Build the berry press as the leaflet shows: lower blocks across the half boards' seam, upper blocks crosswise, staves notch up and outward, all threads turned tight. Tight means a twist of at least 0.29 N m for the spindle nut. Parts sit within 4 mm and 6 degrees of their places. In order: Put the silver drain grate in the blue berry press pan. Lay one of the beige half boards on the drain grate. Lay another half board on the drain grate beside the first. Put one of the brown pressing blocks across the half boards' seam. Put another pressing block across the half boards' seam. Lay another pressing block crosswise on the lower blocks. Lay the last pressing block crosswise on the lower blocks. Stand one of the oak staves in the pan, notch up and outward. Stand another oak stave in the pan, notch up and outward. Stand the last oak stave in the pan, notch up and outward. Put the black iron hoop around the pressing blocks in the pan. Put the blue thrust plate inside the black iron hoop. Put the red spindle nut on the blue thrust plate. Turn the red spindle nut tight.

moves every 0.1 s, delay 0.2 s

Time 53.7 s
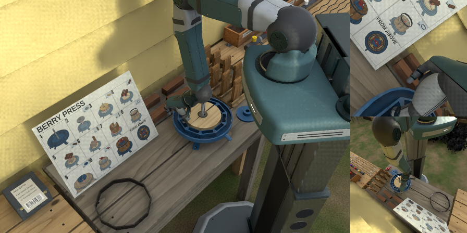C547 R499767502506599512419498559038t515510624i516583626m506544574e508629496

R502500501
R503500502500501500500
R504500502
R504500502500501500500
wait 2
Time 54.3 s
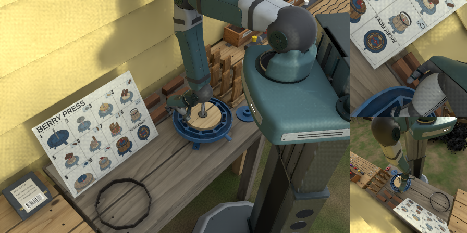C547 R500767503506599512420498560037t515511624i516583626m506544574e509629497

Rt500499500
hold
R499498500
R497495499
R496490498500499500500
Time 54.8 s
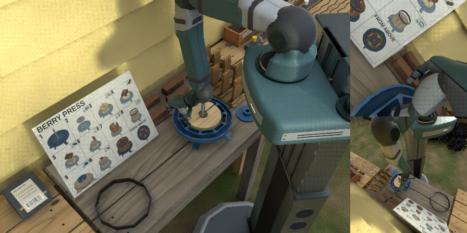C547 R500766503506599512420498560038t515510624i516583626m506544574e509628497

R497485498
R498484498500499500500
R498490499
R499497500
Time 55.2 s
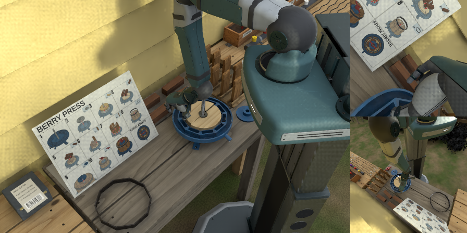C547 R499761503506599512419498559038t515510624i516583626m506544574e508623496

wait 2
Ri500501500
Rt500497500i500505500m499500507
Rt500489501i502512501m498508528
Rt500482500i505519500m498534546
